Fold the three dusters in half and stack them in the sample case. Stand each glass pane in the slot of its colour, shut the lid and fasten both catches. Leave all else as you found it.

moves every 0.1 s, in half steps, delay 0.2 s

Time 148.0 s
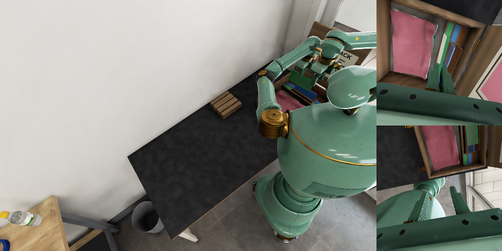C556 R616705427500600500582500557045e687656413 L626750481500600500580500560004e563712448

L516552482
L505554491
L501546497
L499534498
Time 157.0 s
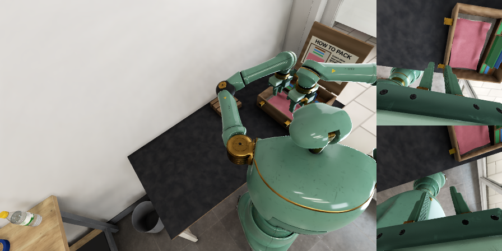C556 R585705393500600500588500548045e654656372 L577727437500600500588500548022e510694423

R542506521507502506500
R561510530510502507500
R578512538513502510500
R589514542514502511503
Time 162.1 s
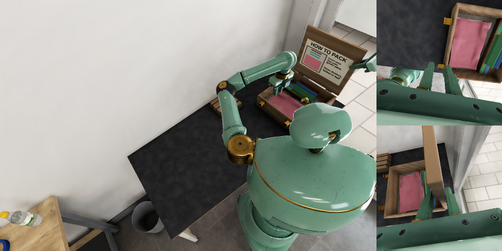C556 R672718457460571559580495560026e696693354 L577727437500600500588500548022e510694423

R452508471513474479500
R452510471514474478503
R449514470515472480500
R450516472515472480504
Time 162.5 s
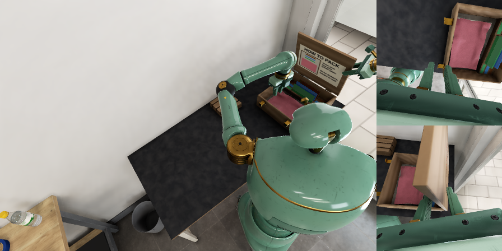C556 R662719451460571558564476573031e699694349 L577728437500600500588500548022e510694423

R450520472513474479500
R448524471514474478503
R448530471514472478500e505502491
R447534469514472478503
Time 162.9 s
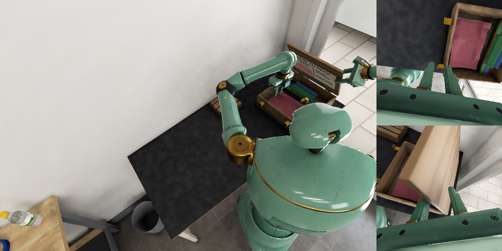C556 R652723445460571558544459580039e701695347 L577727437500600500588500548022e510694423

R448540471513474479500
R447546469513474481500
R447554469514474478500
R448558471514474478504
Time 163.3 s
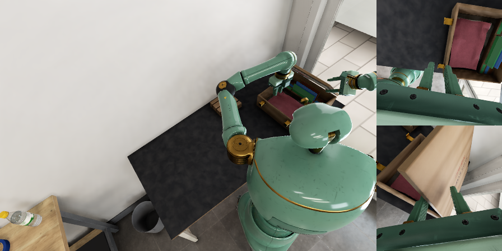C556 R640731438460571558521445581046e701697345 L577727437500600500588500548022e510694423

R451562474513474481500
R457562477512476484500
R465562480511480484500
R470560483509482485500
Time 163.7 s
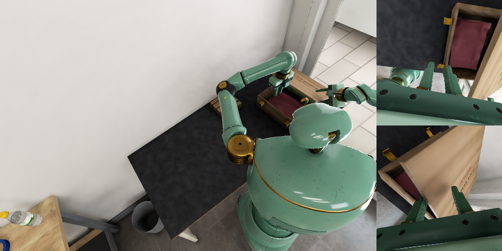C556 R630743432460571559496435576051e701701347 L577727437500600500588500548022e510694423

R476560486509482485500
R479560487510482487500
R485552487508486488500
R489542485507488490500
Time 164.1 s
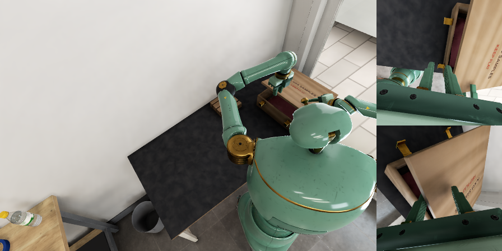C556 R624755429460571558480431570051e699707349 L577727437500600500588500548022e510694423

R494530485504492494500
R500516485
R503508488
R504504489500500500500
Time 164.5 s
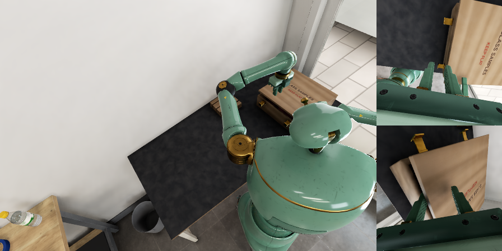C556 R621767426460570558467429563051e698712349 L577728437500600500588500548022e510694423

R505506491e503494497
R507508490
R506510489
R508512488
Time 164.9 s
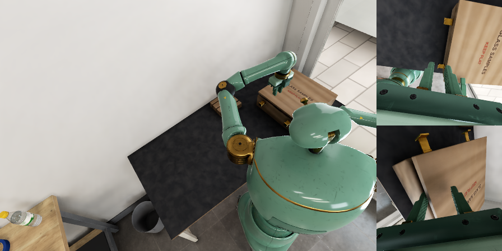C556 R622768425460570559466428561048e699713348 L577728437500600500588500548022e510694423

R510514487
R511516484
R513518481
R515520476
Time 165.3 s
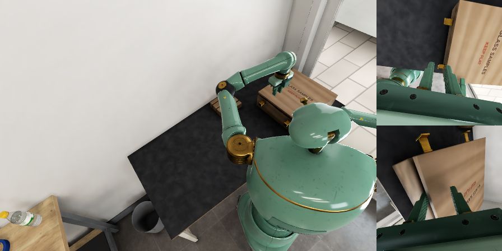C556 R622768425459569560466427560046e699713347 L577728437501600500588500548022e510694423

R511508484
R505502491
hold
hold
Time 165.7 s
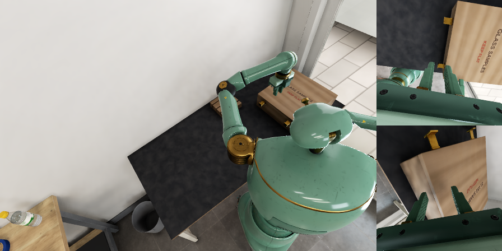C556 R624771421460570559467429562050e700713344 L578727436500600500588500548022e510694423

hold
R502494495500500500460 L498502501500496500497
R504486489500500500460 L496506502500492500500
R510470483500500500460 L493512503500484500500
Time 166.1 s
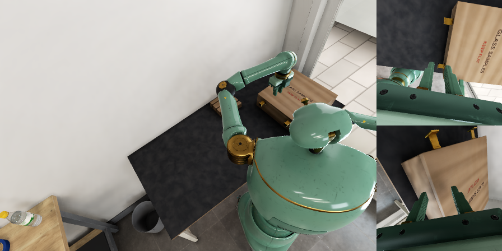C556 R625771421460571558467429562050e700713344 L577727437500600500588500548022e510694423

R513456479500500500483 L490516507500476500500
R511438480 L489520509500468500500
R506428484497500499500 L487524510500466500496
R492436488491500495500 L485526511500464500500
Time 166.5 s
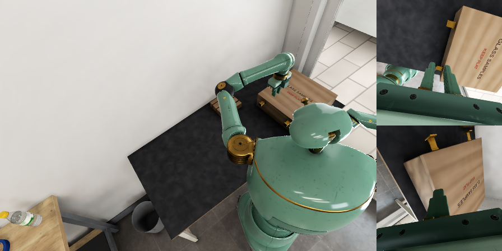C556 R627764417460570559467429562000e703710340 L576730438500600500580500560019e509695423

R476452491487498490500 L485526511500464500500
R458478495481496487500 L485526511500464500500
R446502496477496482500 L486526513500464500496
R439516496473498479500e438464597 L486526513500464500500
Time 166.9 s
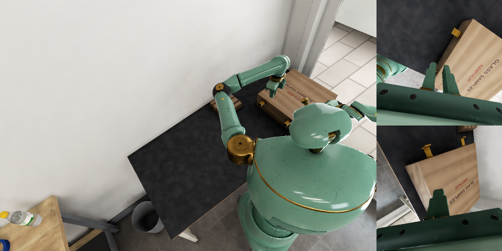C556 R624752415463576554463435566000e703702341 L573736440500600500562500579015e505697422

R434520494471498478500 L485524511500464500500
R434522494471496478500 L485526511503464501500
R436522493471496478500 L485526511502464499500
R437520495473496479500 L487526510500464500500
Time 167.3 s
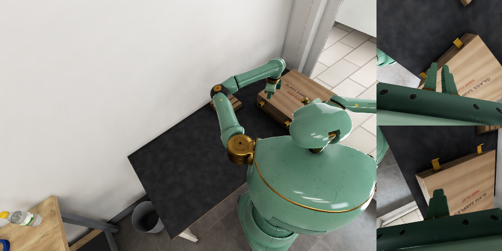C556 R611755414474590536453456577000e691694360 L570742443500600500539500592011e503698422

R435520496473496479500 L485524511500464500497e490514498
R437520495473498479500 L485524511500464500500
R440522494474498481500 L485524511500464500500
R452534495478498486500 L487526510500466500500
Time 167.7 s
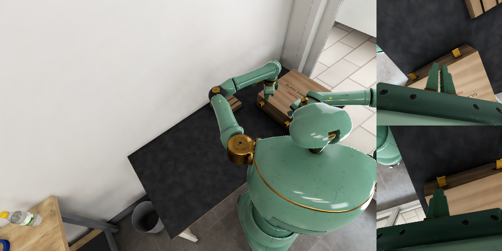C556 R597760413488598516446480582000e672690376 L567747445500600500513500599006e500701421

R465546496484498489500 L487524510500466500500
R479552496490498493500 L487526510501464502500
R488554499 L487526510501464502494
R496542500499500498500 L487526510500464500500
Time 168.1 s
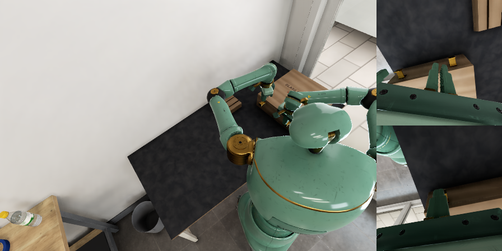C556 R588768411499600501444499583000e654692384 L564753448500600500487500599006e498703421

R499528498 L487526510500464500500
R499512498 L487526510502466499500
L487528510502468499500
L488538508500472500500
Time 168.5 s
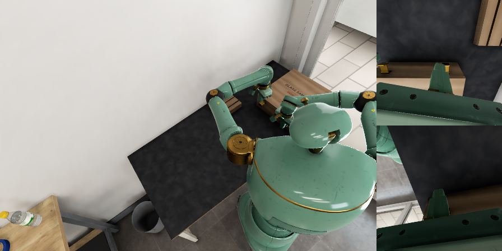C556 R587776411500600499443501582000e650698385 L561759450500600500461500592000e496704420

L492550506500478500500
L496556502500486500500
L500554500
L500542500
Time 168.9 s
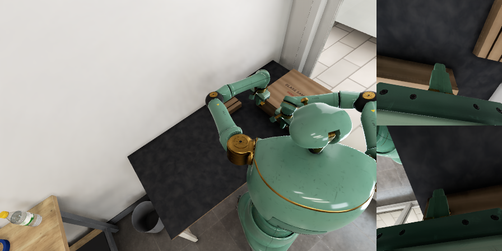C556 R587776411500600500443500582000e650698385 L559768452500600500444500583000e495708420

L499528498
L499512498
hold
hold
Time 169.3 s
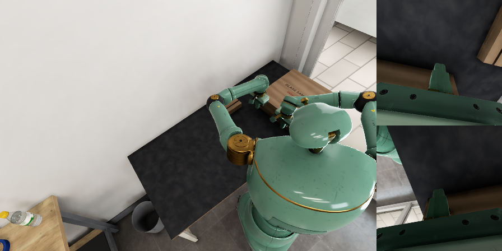C556 R587776411500600500443500582000e650698385 L559776452500600500444500583000e496713419

hold
hold
hold
L499500498
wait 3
R504502505 L503502507
R509504509 L509504516
R513504514 L516504521
R515500515 L519502522
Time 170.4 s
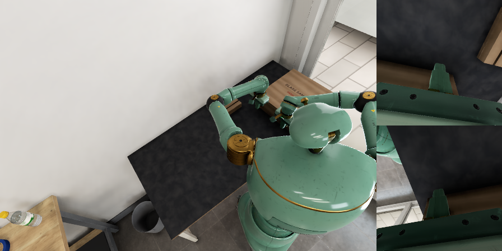C556 R587776412500600500443500582000e650698385 L559777453500600500444500583000e496714419

R516492512 L517492519
R516484511 L516482512
R515478509 L516478511
R518480512 L521478513
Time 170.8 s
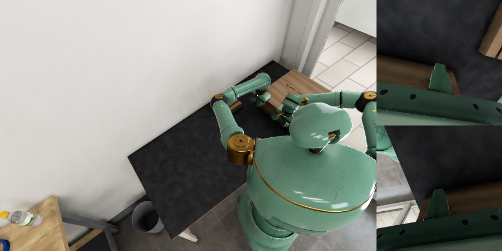C556 R590776415500600500443500582000e652698385 L562777457500600499444500583000e501714420

R522484514 L529482516
R525488517 L531490517
R528496518 L532500518
R529502520 L531510515
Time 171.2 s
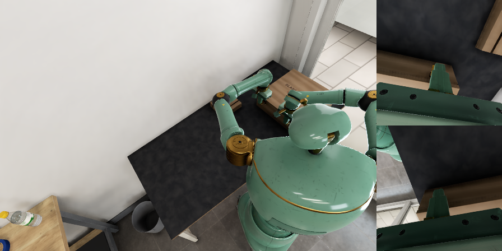C556 R592772416500600500443500582000e654695384 L564772459499600499443500582000e505711421

R524508515 L525516511
R517510510 L516516506
R506506504 L511512506
R503498503500500500518 L505504502499500498518
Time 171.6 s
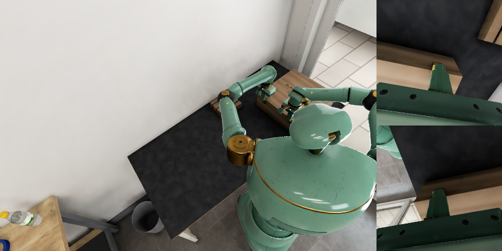C556 R597770420500600500443500582000e656694383 L569770462499600500444500583000e511710422

R497480499 L499486498
R490458493500500500537 L493464494502500499540
R484432488 L484432489
R484416488 L482414488
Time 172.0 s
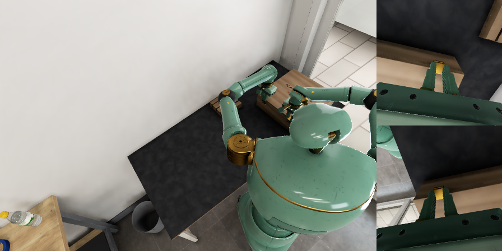C556 R598769420500600500443500582018e657693383 L570769463500600499444501583018e511710422

R487426490 L485424491
R493448494 L491448495
R497474497 L497472497498500501500
hold
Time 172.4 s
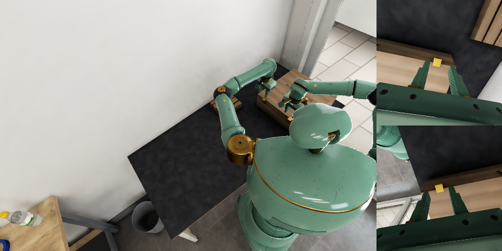C556 R595753418500600500443500582040e656683382 L567754461500600501444500583040e506702422

hold
hold
hold
hold
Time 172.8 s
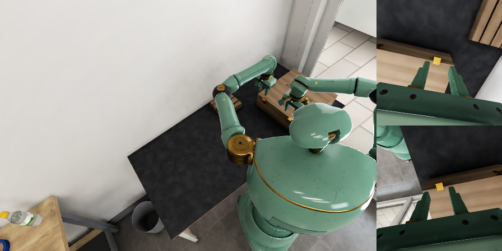C556 R594750418500600500443500582040e656681382 L566750460500600500444500583040e505699422

hold
hold
hold
hold
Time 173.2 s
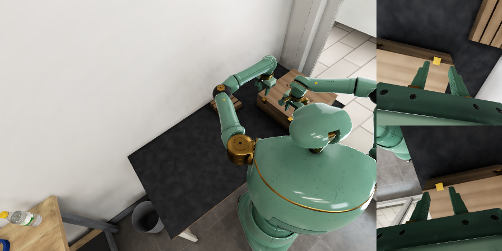C556 R594750418500600500443500582040e656681382 L566751460500600500444500583040e505699422

hold
hold
hold
hold
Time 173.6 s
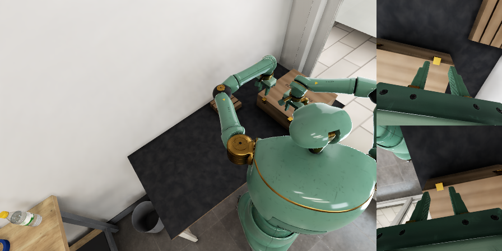C556 R594750418500600500443500582040e656681382 L566751460500600500444500583040e505700422

done
